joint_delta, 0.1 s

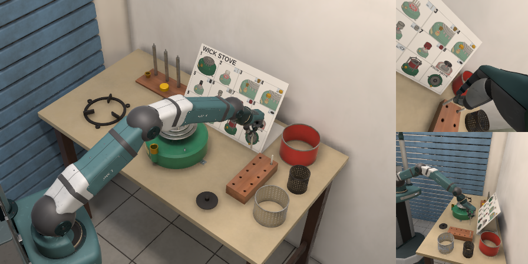R joints -9 57 60 21 0, 814 129 172, 7 1 -100, 99 15 7, 0, tips 15 36 124, 16 54 126, 7 44 66. Torso joints 667. Base. Camera -6 -870 1427, 36 61 -70, 86 -51 0

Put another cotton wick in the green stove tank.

R466423607477502501t501507498i501493497m500500498 B500500500
